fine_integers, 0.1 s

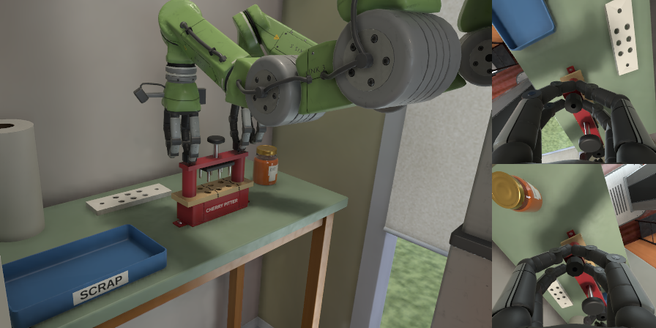R 455 -26 968, 0 0 -100, -91 43 0, 0, tips 18 -8 141, 18 3 139, -18 21 145, -18 -19 145. L 471 150 968, 0 0 -100, 90 -43 0, 0, tips 18 8 141, 18 -4 139, -18 -20 146, -18 19 146. Base. Camera -201 660 1246, 65 -68 -33, -71 -70 6
45465,-2622,96829,16816,-26477,11,0,1842,-845,14105,1842,281,13872,-1842,2056,14542,-1842,-1863,14500,47099,14992,96779,-26520,-16829,34,0,1842,789,14135,1842,-358,13947,-1842,-1992,14575,-1842,1940,14551,0,0,0

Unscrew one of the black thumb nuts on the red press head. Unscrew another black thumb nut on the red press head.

46437,-2803,96957,23335,-21079,58,1153,1842,-1860,14515,1842,1588,14480,-1842,1417,14394,-1842,-1457,14399,46180,15148,96818,-21056,-23309,45,1518,1842,1848,14490,1842,-1714,14500,-1842,-1501,14431,-1842,1487,14453,15,-2,-1
